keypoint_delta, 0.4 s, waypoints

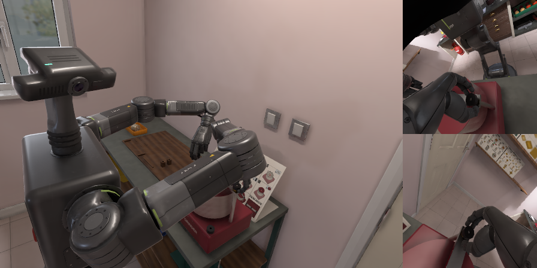R 178 525 680, 0 100 -1, 60 -1 -80, 33, tips 13 22 124, 25 70 125, 6 70 125, -10 41 57, -22 41 51. L 23 524 881, 0 100 0, 36 0 93, 34, tips 16 -21 124, 24 -70 126, 5 -70 125, -10 -42 57, -22 -41 52. Base. Camera 812, 4 43 90, 100 -8 0

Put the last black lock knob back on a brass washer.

R500501500492500510508500490t501495500i499507500m500507500r500499507l500499506 L501501500504500510497500492t499504500i500494500m501494500r500502508l501502506 B500499500
